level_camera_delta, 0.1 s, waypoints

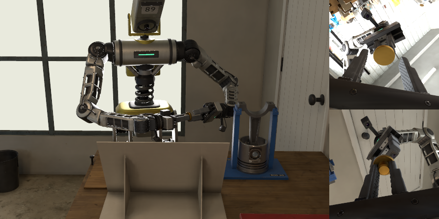R 88 545 1613, 88 0 48, -48 9 87, 19. L 125 546 1633, -87 0 -49, 35 -70 -62, 56. Base. Camera 737, 0 30 95, 100 0 0

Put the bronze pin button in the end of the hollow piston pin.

R500500499500500500481 L498500499500499499500 B500500500
